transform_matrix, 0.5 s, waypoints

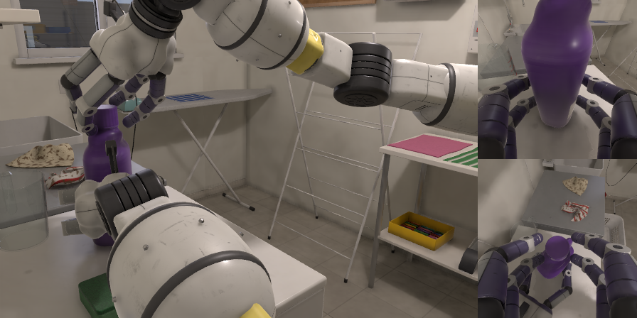R 1030 -15 1127, 62 -28 -73, -42 -91 0, 64, tips 29 -45 234, 29 45 235, -29 45 234, -29 -46 234. L 1026 7 928, 57 -73 -38, -79 -61 0, 86, tips 29 64 234, 29 -48 234, -29 -54 234, -29 57 234. Camera 583 711 1284, 21 -93 -31, -98 -22 0
right matrix: 0.668 -0.418 0.616 1.030 -0.307 -0.909 -0.283 -0.015 0.678 0.000 -0.735 1.127; gripper: 0.064; thumb: 0.029 -0.045 0.234; index: 0.029 0.045 0.235; middle: -0.029 0.045 0.234; ring: -0.029 -0.046 0.234
left matrix: 0.232 -0.789 0.569 1.026 -0.296 -0.614 -0.732 0.007 0.927 0.001 -0.376 0.928; gripper: 0.086; thumb: 0.029 0.064 0.234; index: 0.029 -0.048 0.234; middle: -0.029 -0.054 0.234; ring: -0.029 0.057 0.234

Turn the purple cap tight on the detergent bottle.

right matrix: 0.730 0.134 0.670 1.030 0.098 -0.991 0.091 -0.019 0.677 -0.001 -0.736 1.127; middle: -0.029 0.046 0.234; ring: -0.029 -0.045 0.235
left matrix: 0.232 -0.788 0.570 1.026 -0.296 -0.615 -0.731 0.007 0.927 0.001 -0.376 0.929; gripper: 0.072; thumb: 0.029 0.047 0.232; index: 0.029 -0.023 0.228; middle: -0.029 -0.025 0.228; ring: -0.029 0.026 0.228
